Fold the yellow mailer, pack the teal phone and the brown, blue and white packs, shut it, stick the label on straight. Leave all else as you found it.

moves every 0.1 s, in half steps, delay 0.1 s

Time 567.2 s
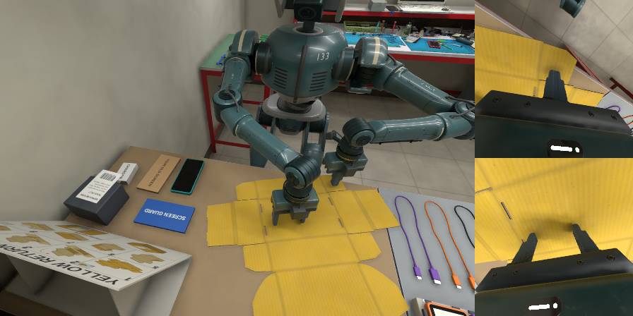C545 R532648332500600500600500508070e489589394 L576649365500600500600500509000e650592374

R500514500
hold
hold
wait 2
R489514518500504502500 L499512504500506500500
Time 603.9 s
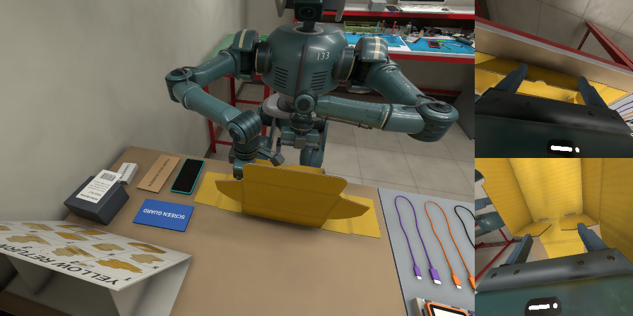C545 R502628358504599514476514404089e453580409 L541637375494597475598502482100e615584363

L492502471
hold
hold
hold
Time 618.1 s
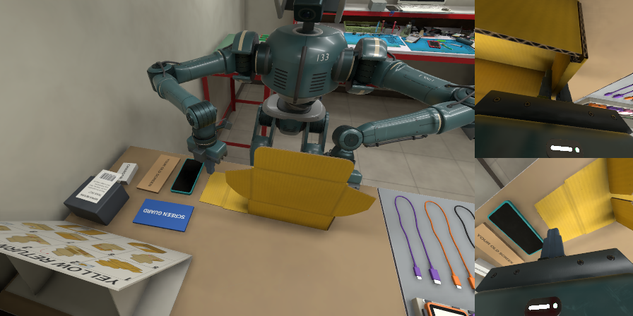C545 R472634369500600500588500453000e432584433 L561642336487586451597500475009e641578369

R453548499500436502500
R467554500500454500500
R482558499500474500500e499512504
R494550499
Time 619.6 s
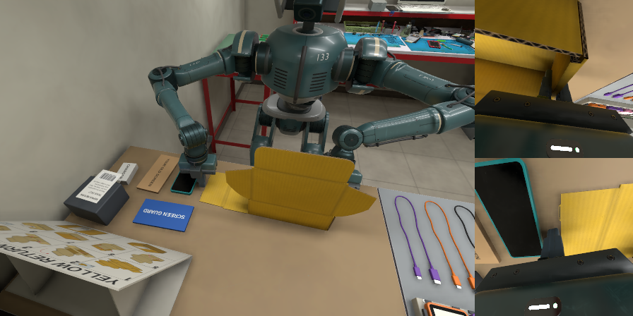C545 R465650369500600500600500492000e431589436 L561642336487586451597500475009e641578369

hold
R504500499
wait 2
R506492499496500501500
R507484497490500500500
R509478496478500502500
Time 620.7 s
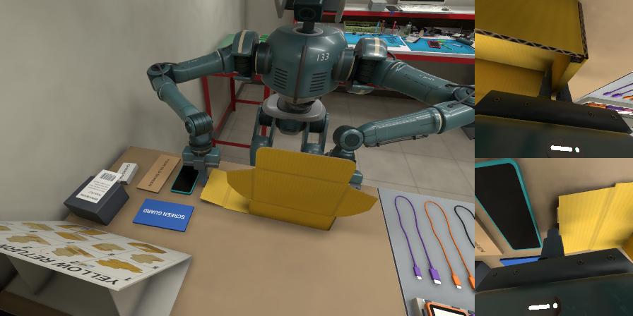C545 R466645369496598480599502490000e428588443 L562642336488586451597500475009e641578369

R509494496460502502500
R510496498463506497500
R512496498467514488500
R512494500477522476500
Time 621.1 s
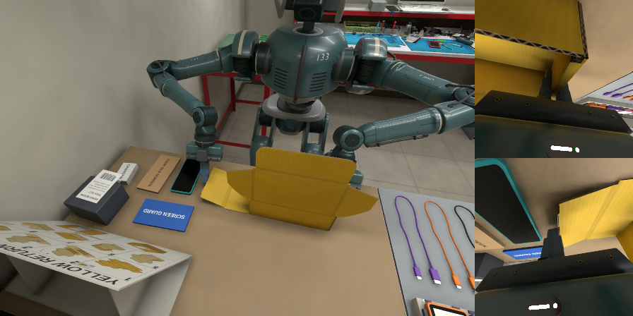C545 R467644368492589454599502486000e425589452 L562642336487586451597500475009e641578369

R510494500487526464500
R510496500496520458500
R510494500501512455500
R512486498507502454500
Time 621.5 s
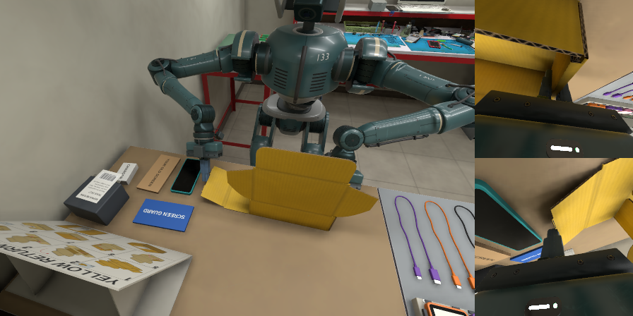C545 R468643369501584445594480471000e424590459 L562642336488586451597500475009e641578369

R516478497513494453500
R521466494518486454500
R527458493520480453500
R535454489520474455500
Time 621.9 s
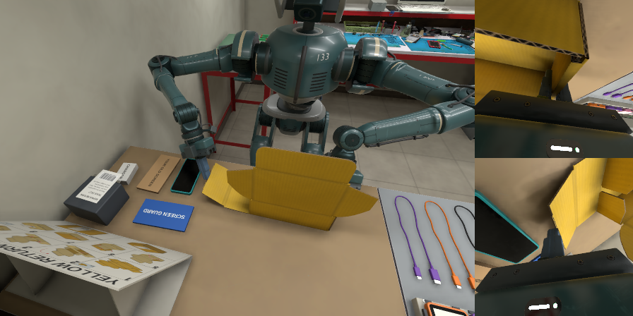C545 R470639368530583453583454470000e423589462 L562642336488586451597500475009e641578369

R539456488518470456500
R544462485517468460500
R546472485514472469500
R548472485509484482500e514500448
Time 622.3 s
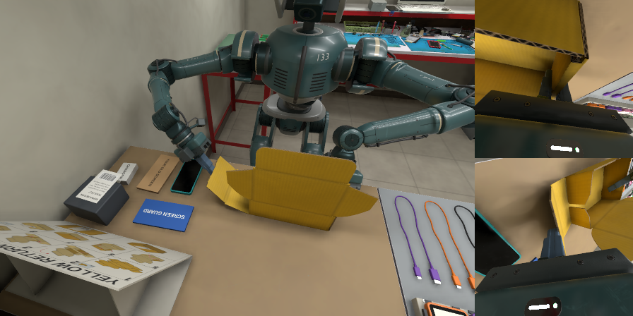C545 R478630366562574473571433479000e425590454 L562642336488586451597500475009e641578369

R546470485
R531478490
hold
hold
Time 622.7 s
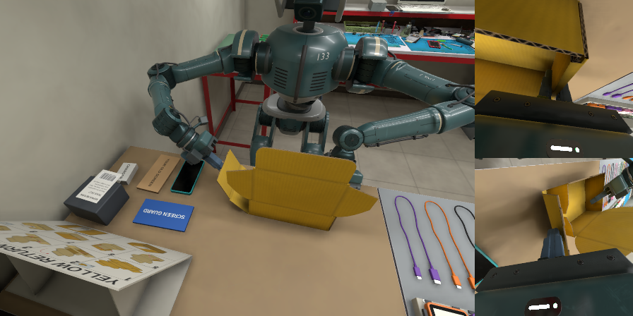C545 R486625364569570481567428482000e427590446 L562642336488586451597500475009e641577369

hold
hold
R517498495500500500540
R535494489500498500540
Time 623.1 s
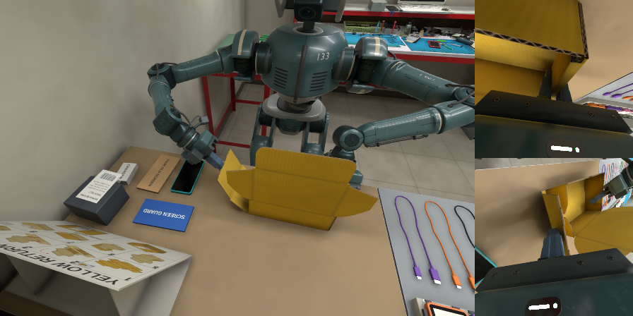C545 R486624364569570481567428482000e427590446 L562642336488586451597500475009e641577369

R552492484500498500540
R560494482500500500540
R566504481500500500540
R568516483500500500532
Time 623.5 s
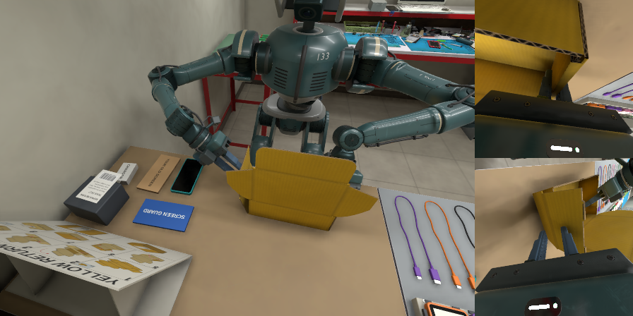C545 R497623361569570481567428482033e429590441 L562642336488586451597500475009e641577369

R560526484501500506500e521500459
R550528486503502516500e524490455
R538524485502506532500e527472450
R525522483499510547500e532456445
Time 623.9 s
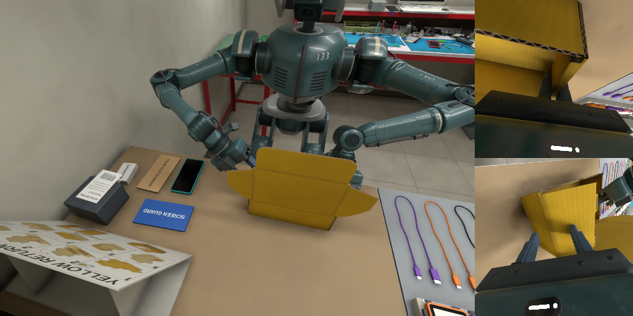C545 R509628358563575482572434480060e433590432 L562642336487586451597500475009e641577369

R513524483493512558500
R505528483490512563500
R497532482483510560500
R492534481480510557500
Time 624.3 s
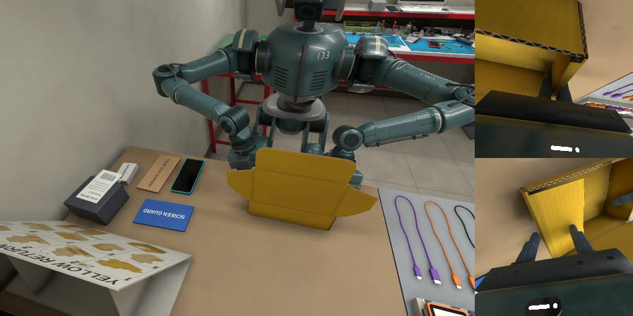C545 R511633354526593474591467476060e440581421 L562642336488586451597500475009e640577369

R488532482477508551500
R489528484476504543500
R487526486475502531500
R490522490479502520500
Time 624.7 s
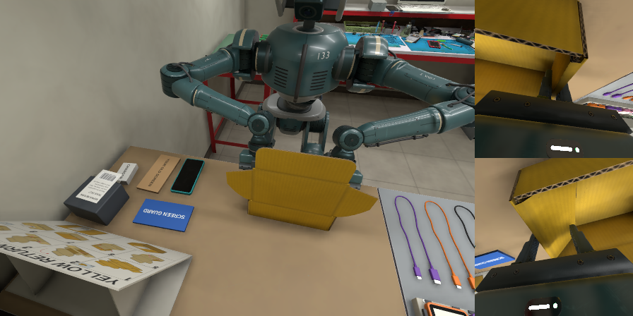C545 R509639351493590458597496475060e449577412 L562642336488586451597500475009e640577369

hold
R497506496496500503500
hold
hold
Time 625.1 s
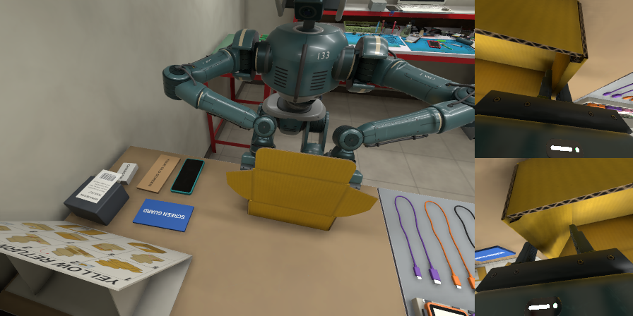C545 R508641350488586451597499474060e451578411 L562642336488586451597500475009e640577369

hold
R496502501500500502460
R492502502500500502460
R490502502500500500460
R490502500500500500460
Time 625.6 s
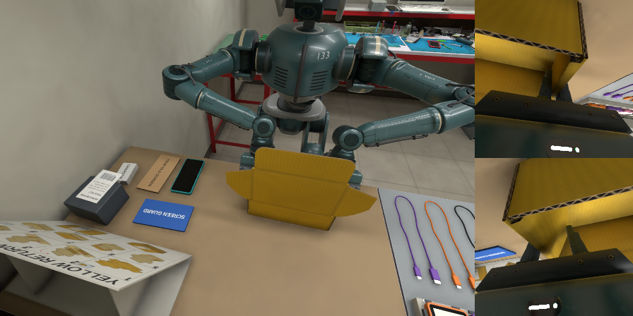C545 R508642350487586451597500474044e450578411 L561642336487586451597500475009e640577369

R492502500500500500461
R492502500
R494502501
R496508501
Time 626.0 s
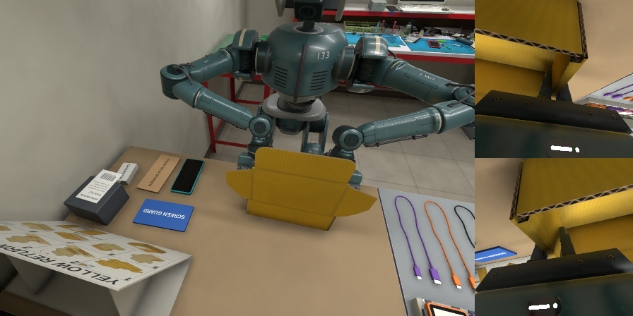C545 R506641350489586451597498474021e449578412 L561642336487586451597500475009e640577369

R498510500
R498510500
hold
hold
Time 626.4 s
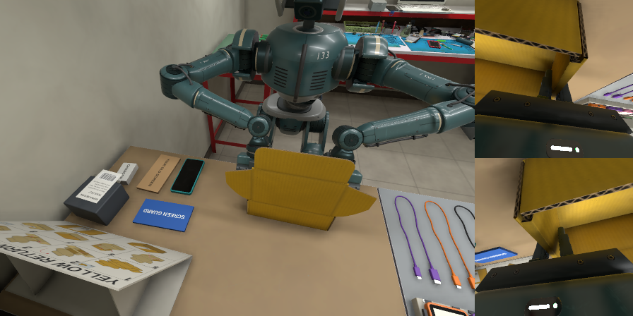C545 R506642350489586451597497474018e448578413 L561642336487586451597500475009e640577369

hold
hold
R500510500503500506508
hold
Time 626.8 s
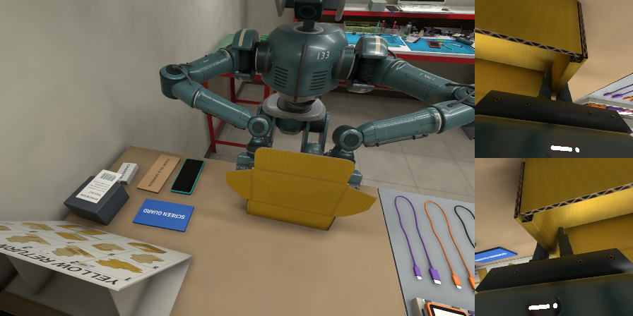C545 R506642350489586451597497474018e448578413 L561642336487586451597500475009e640577369

R500510500503500506508
hold
R500510500502500502508
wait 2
R500520500
R500530500
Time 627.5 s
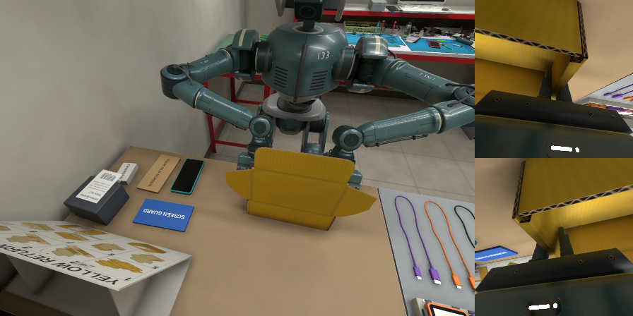C545 R506642350488586451597499474019e449578412 L561642336487586451597500475009e640577369

R500540500e505512495
R500546500504500501508e509512492
R500544502504500501500
R498534502504500501508
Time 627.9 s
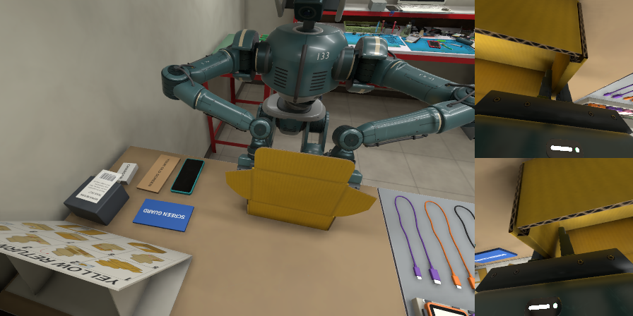C545 R506644350488586450597499474020e449579412 L561642336487586451597500475009e640577369

R498522502
R498510500
R498500500
R498492500
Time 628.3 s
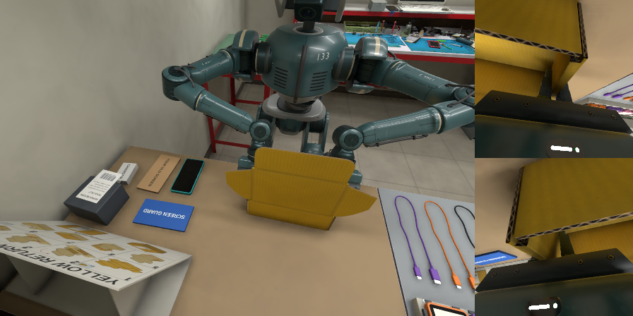C545 R506645350488586451597499474020e449579412 L561642336487586451597500475009e640577369

R498490500
R500492498
hold
L502506500500500498500
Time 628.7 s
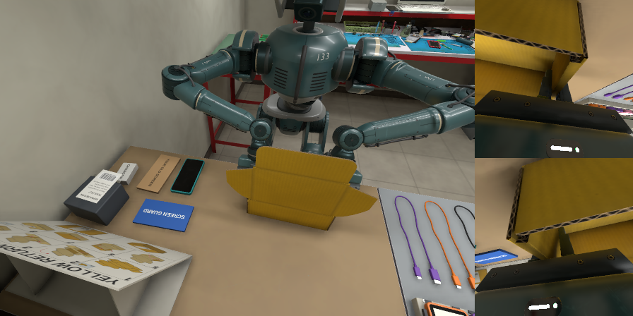C545 R506644351487587452597500474020e449578412 L561642336487586452597501475009e641577369

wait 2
R500498500498500500490
hold
R500498500498498500491
R504500497498498500493
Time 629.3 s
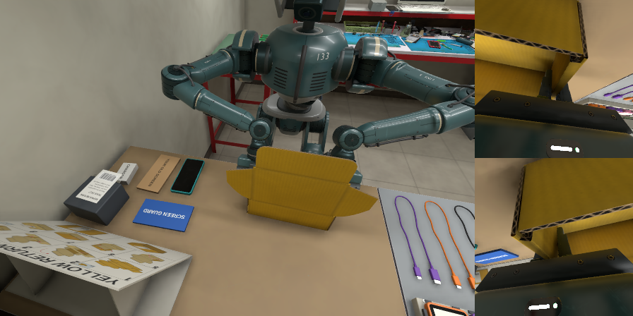C545 R505644351487587452596500473013e449578412 L561642336487586451597501475009e641577369

R504500497498498502494
R506502499498498500495
R506504499498498500495
R506504499
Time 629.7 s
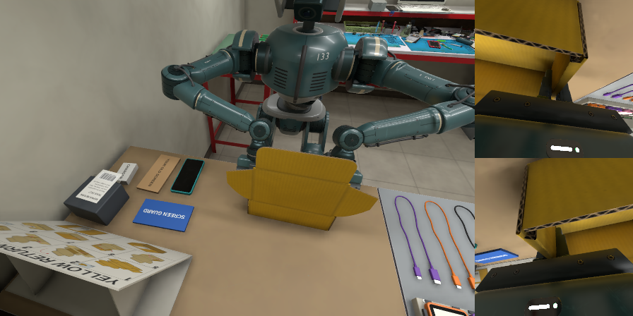C545 R505645351487587453596500474009e449578412 L561642336488586451597500475009e641577369

hold
hold
R506500499498500500508
hold
hold
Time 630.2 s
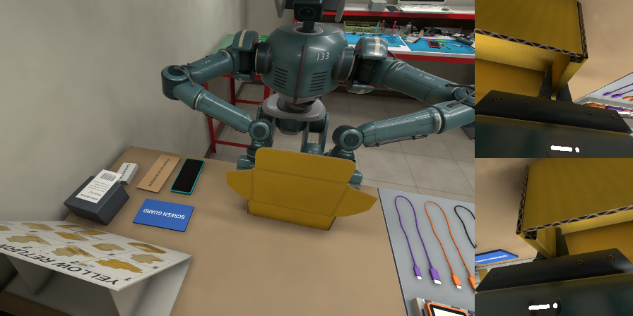C545 R505645351487587453597500474009e449578412 L561642336488586451597500475009e641577369

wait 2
R504508499
R502518500
R502524500498498500508
R502530500
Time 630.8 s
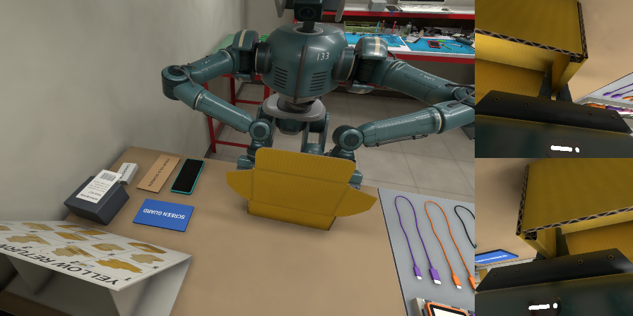C545 R505645351487587452597500474010e449578412 L562642336488586451597500475009e641577369

hold
R502526500500500498500
R502516500498500498508
R502508500
